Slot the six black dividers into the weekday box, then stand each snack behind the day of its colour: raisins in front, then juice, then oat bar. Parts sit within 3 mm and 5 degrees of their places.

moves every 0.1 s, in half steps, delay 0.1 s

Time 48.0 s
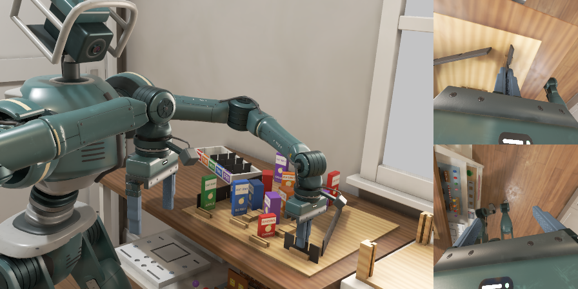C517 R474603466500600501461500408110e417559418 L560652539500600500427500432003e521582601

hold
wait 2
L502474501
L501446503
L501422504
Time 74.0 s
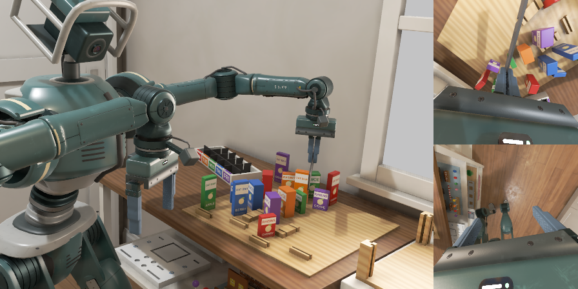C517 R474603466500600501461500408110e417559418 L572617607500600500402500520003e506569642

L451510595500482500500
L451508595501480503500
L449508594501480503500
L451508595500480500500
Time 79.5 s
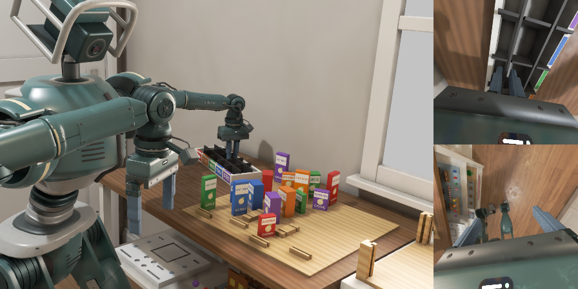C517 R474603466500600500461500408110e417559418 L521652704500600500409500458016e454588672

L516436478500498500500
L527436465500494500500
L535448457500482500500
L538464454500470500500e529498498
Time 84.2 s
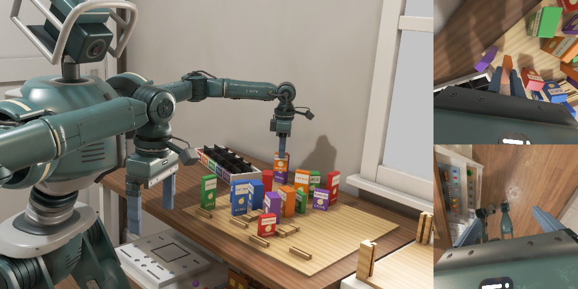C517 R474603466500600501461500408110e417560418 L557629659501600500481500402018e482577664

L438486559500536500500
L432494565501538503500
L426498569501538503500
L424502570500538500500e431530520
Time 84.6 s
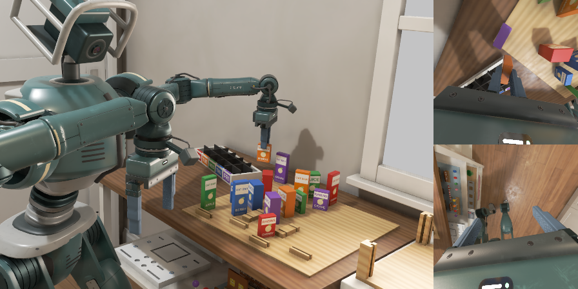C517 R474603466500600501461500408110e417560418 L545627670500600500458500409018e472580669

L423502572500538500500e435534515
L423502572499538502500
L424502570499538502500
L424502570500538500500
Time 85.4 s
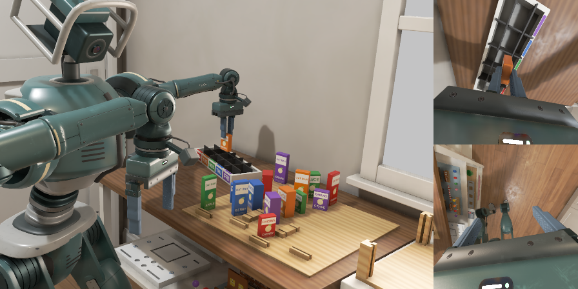C517 R474603466500600501461500408110e417559418 L513628700501600499416500445018e445587673

L443510552500524500500e470500500
L453516542500514500500e475506497
L468518531
L483512517
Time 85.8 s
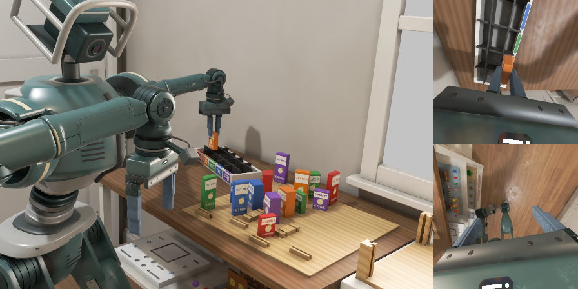C517 R474603466500600501461500408110e417559418 L502631710501600499409501458018e438587673

hold
L500500500
hold
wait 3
L500520500
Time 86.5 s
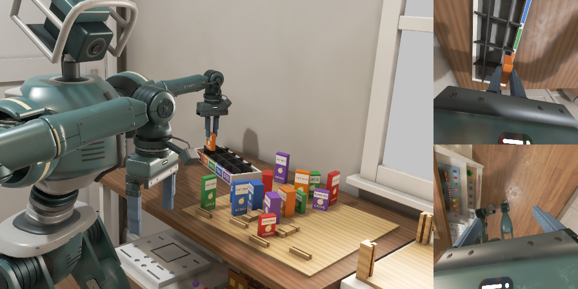C517 R474603466500600501461500408110e417559418 L501632712501600500409500458018e437587673

L501540498
L500554500
L500556500e499520497
L500546500
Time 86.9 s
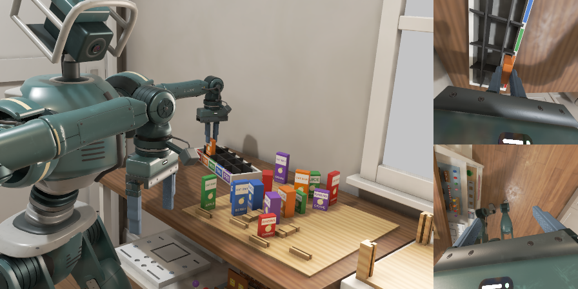C517 R474603466500600501461500408110e417559418 L501641712501600500409500458018e437590672

L500532500
L500516500
hold
hold
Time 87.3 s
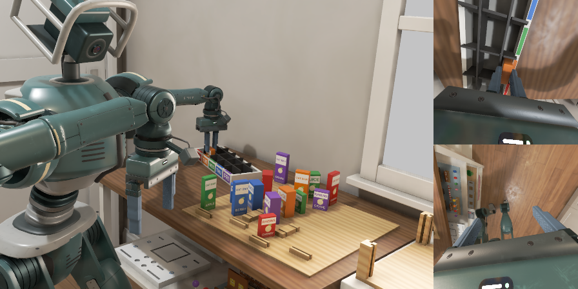C517 R474603466500600500461500408110e417559418 L501646712501600499409500458018e437591672

hold
L500500500500500500511
hold
hold
L500500500
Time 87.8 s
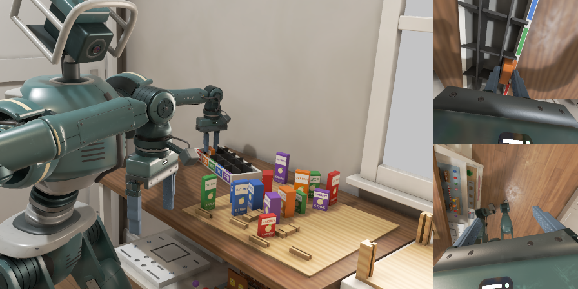C517 R474603466500600500461500408110e417559418 L501646711501600499409500458029e437591672

hold
hold
L500474500
L504448495
L522442474500498500500
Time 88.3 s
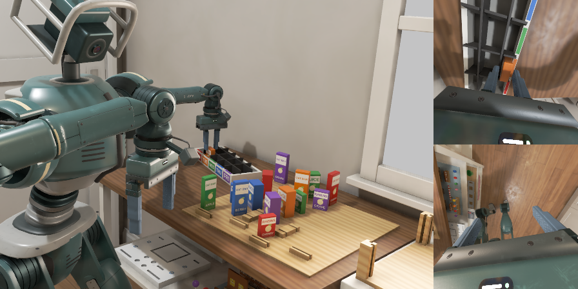C517 R474603466500600500461500408110e417559418 L501643712501600500410500457029e437590672

L542452454500496500500e518494502
L559468436500490500500e529500502
L568482424500486500500e537496503
L570490419499484502500e544496501
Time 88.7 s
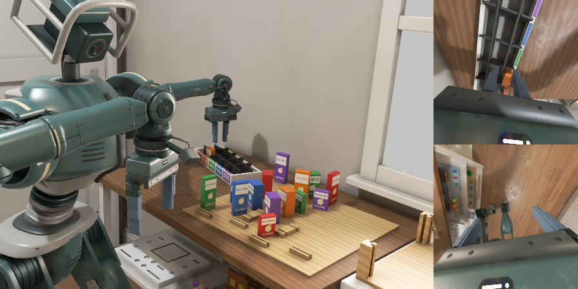C517 R474603466500600500461500408110e417559418 L512634698501600500412501452029e442588673

L572492418500484500500e549492501
L574490418500482500500e554490498
L570492419500482500500e561490496
L572490420498484499500
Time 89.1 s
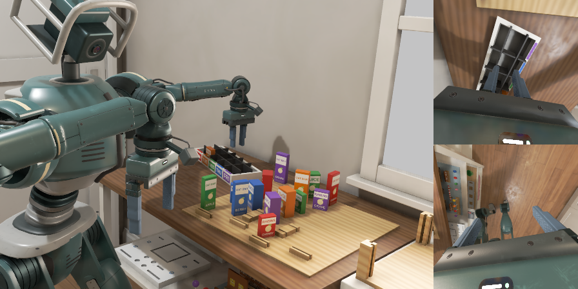C517 R474603466500600500461500408110e417559418 L526632683500600500418500442029e450587673

L572490420498484499500
L572490420500482500500
L572492420500482500500
L572490420500484500500
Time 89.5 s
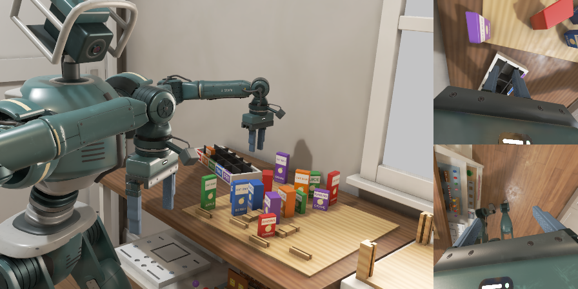C517 R474603466500600500461500408110e417559418 L543630664500600500428500431029e469581670

L572490420500484500500
L572490418499484497500
L570492419498484499500
L572490420500482500500
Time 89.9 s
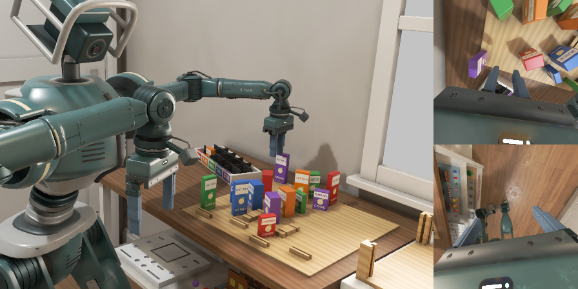C517 R474603466500600500461500408110e417559418 L556628648500600500435500424029e481577664

L572490420500482500500e576474442
L572490420501484498500e572470437
L572488420501484498500e570480430
L572490420500484500500e570488419
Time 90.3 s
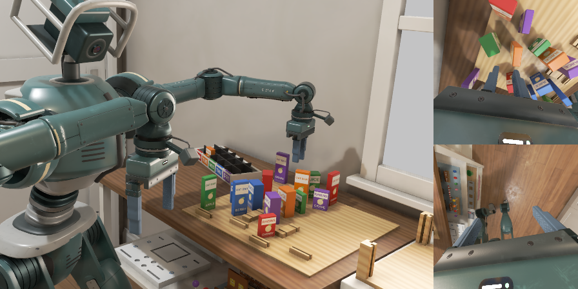C517 R474603466500600500461500408110e417559418 L574625629500600500447500415029e501570648

L567498420500484500500e565492413
L559516432501490498500e553498419
L544536448e541512434
L525548473498498499500
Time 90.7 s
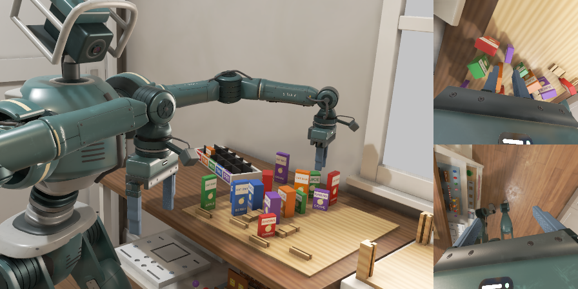C517 R474603466500600501461500408110e417559418 L585627615500600500454500411029e511570634

L509548493
L501528503
L500508500
hold
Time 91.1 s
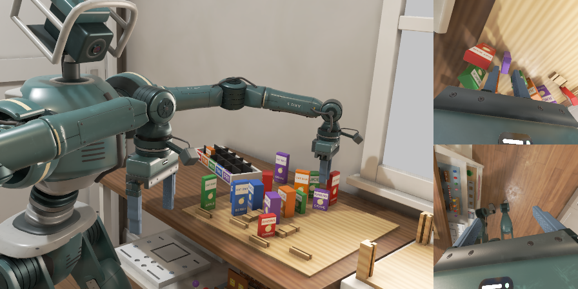C517 R474603466500600500461500408110e417559418 L587635613500600499454499411029e514573629

hold
hold
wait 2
L499524502500498500500
L499546502500496500500
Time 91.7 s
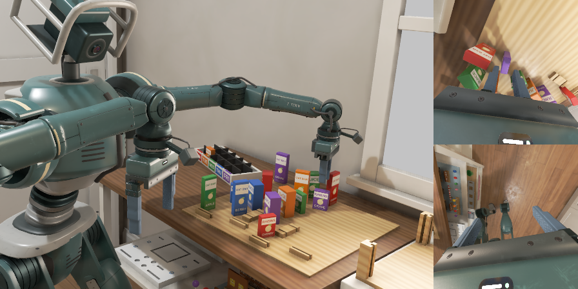C517 R474603466500600501461500408110e417559418 L587637613500600499455499411029e514574629

L501554503
L500546500
L500526500
L500508500
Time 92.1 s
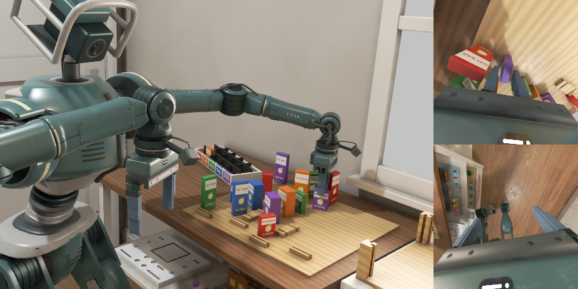C517 R474603466500600501461500408110e417559418 L587646613500600499456499410029e515578628

hold
L500500500502500501488
hold
L500500500500500500500
hold
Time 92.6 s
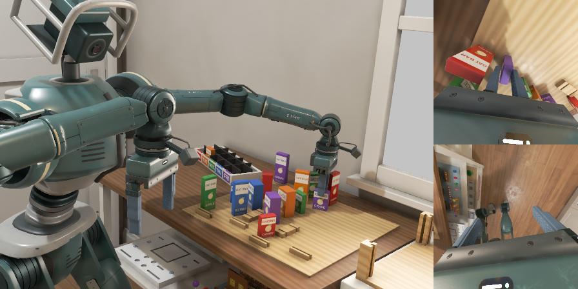C517 R474603466500600501461500408110e417559418 L587646613500600500456500410019e515578628

hold
hold
L500474500500500500497
L500446500500500500496
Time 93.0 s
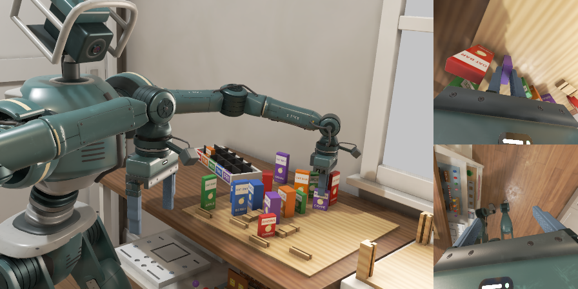C517 R474603466500600501461500408110e417559418 L587646613500600500456500410018e515578628

L500424500500500500508
L500416500
L497412501500500500500
L494414504
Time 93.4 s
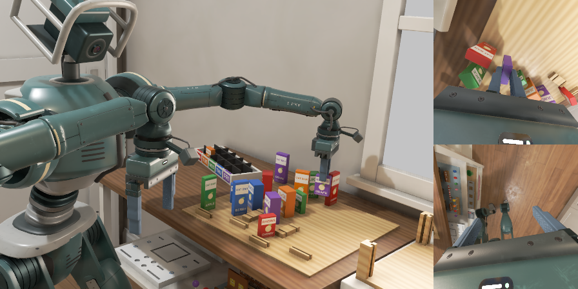C517 R474603466500600500461500408110e417559418 L587629614500600500456500410018e514570629

L482420515
L466430528500502500500
L447456547500512500500
L430484560499522502500
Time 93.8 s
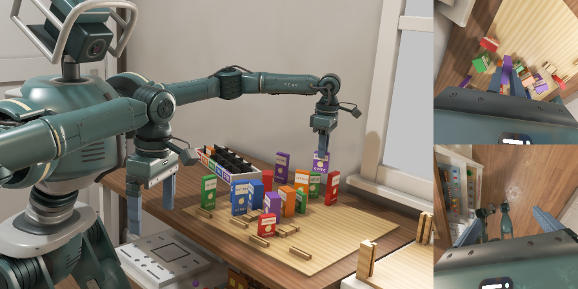C517 R474603466500600501461500408110e417559418 L582613618500600500454500411018e508565639

L421506567499526502500
L420518569500528500500
L420524569500526500500
L419524566499526502500
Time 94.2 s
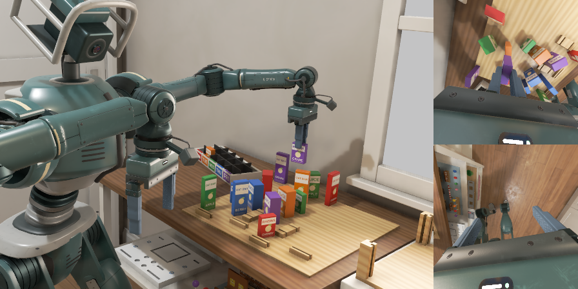C517 R474603466500600501461500408110e417559418 L567614630501600500440500420018e496569653

L421524567499526502500
L421524567500524500500
L421524567500524500500
L418524568502526501500e416544531
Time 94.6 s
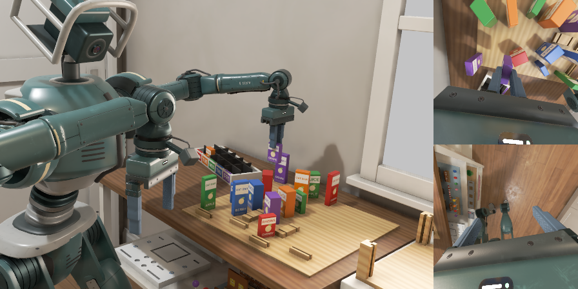C517 R474603466500600501461500408110e417559418 L550619645501600499426500433018e479577665

L421524567501526503500e417548525
L421524567499526502500
L421528565499524502500
L427530561500522500500e417514511
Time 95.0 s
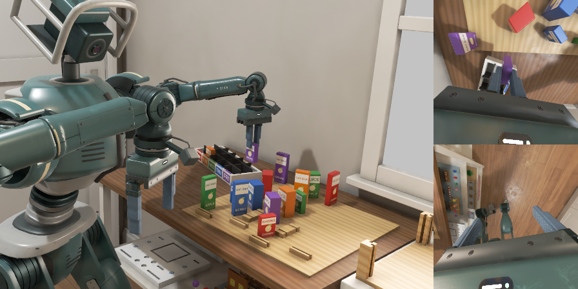C517 R474603466500600501461500408110e417559418 L531625661500600499413500450018e456588672

L447530547500514500500
L466528528
L485518512
hold
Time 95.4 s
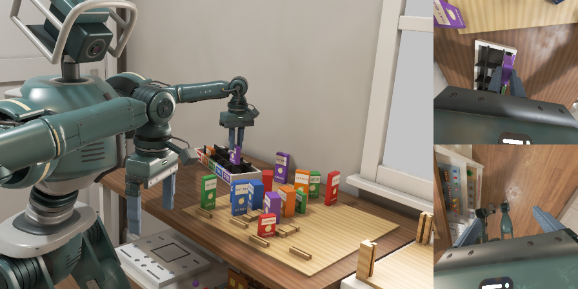C517 R474603466500600501461500408110e417559418 L520632669500600499409500458018e446589673

L500500500
hold
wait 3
L500520500
L501542498
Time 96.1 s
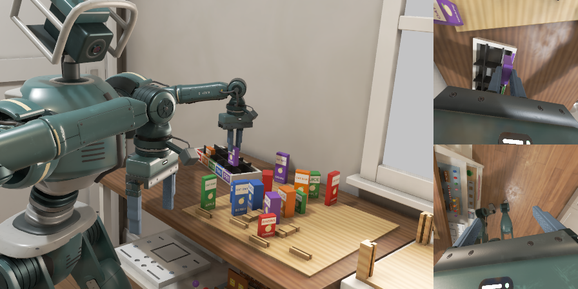C517 R474603466500600500461500408110e417559418 L520632669500600499409500458018e446589673

L500554500e498504499
L502556501e496510499
L502546501
L500532500
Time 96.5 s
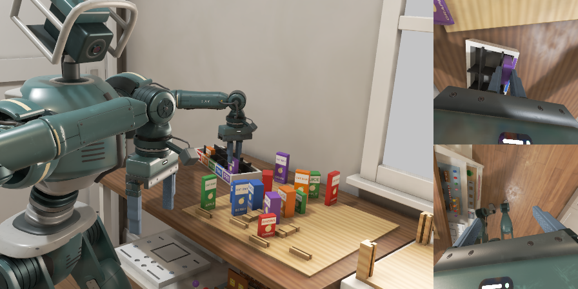C517 R474603466500600501461500408110e417559418 L521644669500600499409500458018e446590673

L498516499
hold
hold
hold
L500500500500500500511
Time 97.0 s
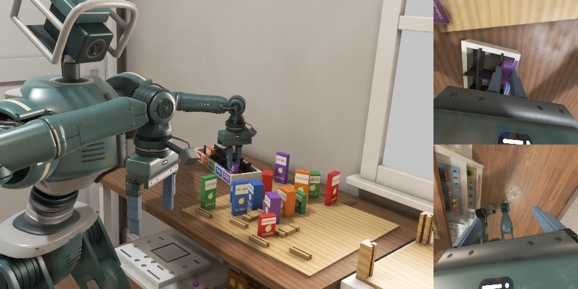C517 R474603466500600501461500408110e417559418 L520647669500600499409500458018e445590673

hold
hold
hold
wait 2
L503476497
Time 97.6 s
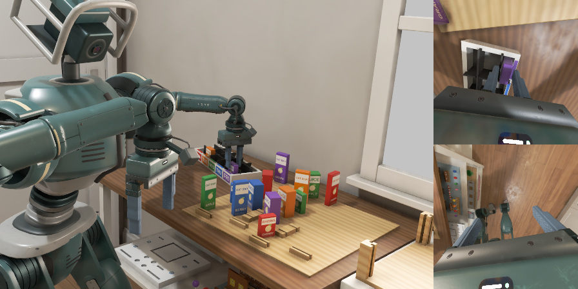C517 R474603466500600500461500408110e417559418 L520647669500600499409500458029e445590673

L509450488
L525442466
L541448447e547492498
L555466431500498500500
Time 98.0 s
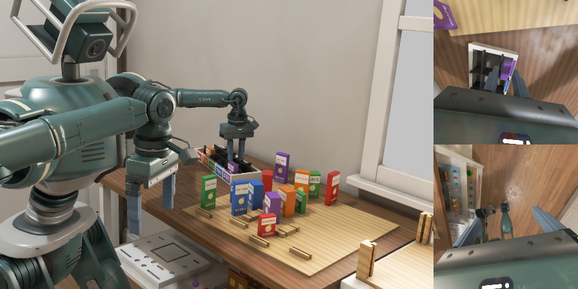C517 R474603466500600500461500408110e417559418 L524637665500600499409500458029e451588673

L565480421
L566490417
L567490416500498500500
L567490416
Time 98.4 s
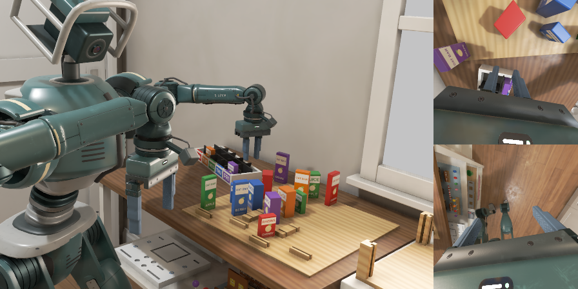C517 R474603466500600500461500408110e417559418 L537633648500600499410500457029e468581670

L566490417500498500500
L566490417
L564490417500498500500
L567488416e579470446
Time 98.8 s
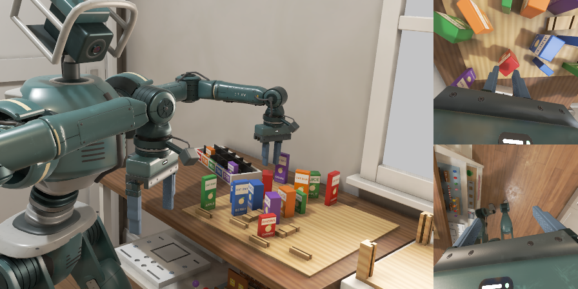C517 R474603466500600500461500408110e417559418 L551631630500600500411500455029e486575661

L566490417e577468439
L563498419500498500500e573472433
L559512426
L540528448
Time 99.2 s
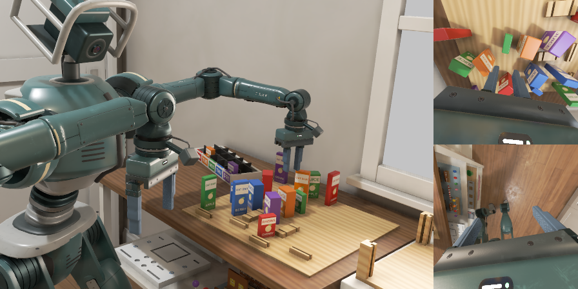C517 R474603466500600500461500408110e417559418 L565630612499600500411499454029e502570647

L520536475
L506524494
hold
hold
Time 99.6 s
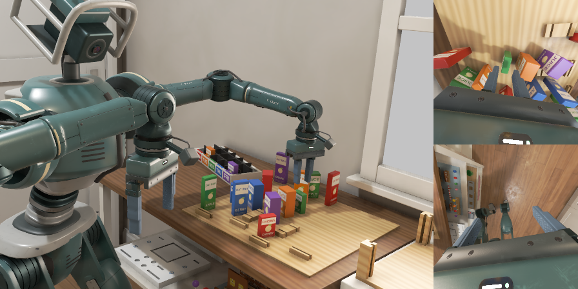C517 R474603466500600500461500408110e417559418 L569635607499600500411499454029e505571644

hold
hold
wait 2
L498524499
L498546499
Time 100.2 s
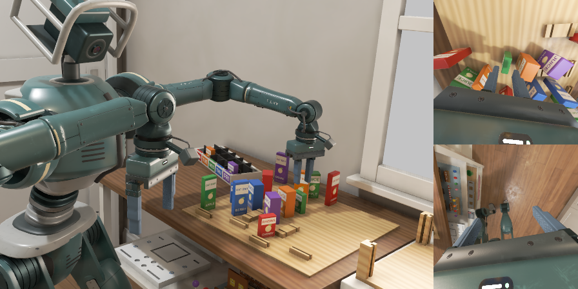C517 R474603466500600501461500408110e417559418 L569635607499600500411499454029e505571644

L500552500
L500544500
L500526500
hold
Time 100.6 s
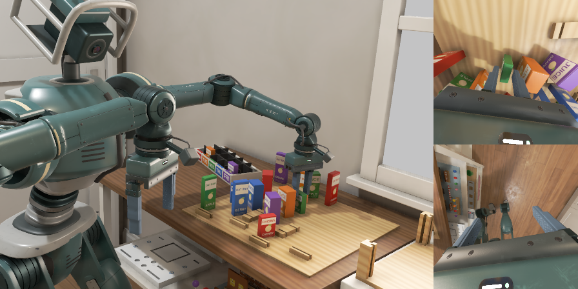C517 R474603466500600501461500408110e417559418 L569646607499600500411499454029e506574643

L500500500
L500500500500500500488
hold
hold
hold
